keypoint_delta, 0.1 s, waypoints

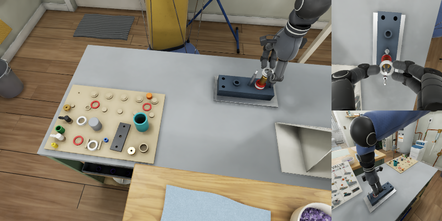R 367 568 472, 1 100 -1, 13 1 99, 27, tips 0 -26 159, 15 22 160, -15 23 160. Base. Camera 704, -2 88 48, 100 2 0

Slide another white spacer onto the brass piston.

R502510498502500514498500486t500505498i500496498m500495497 B500500500
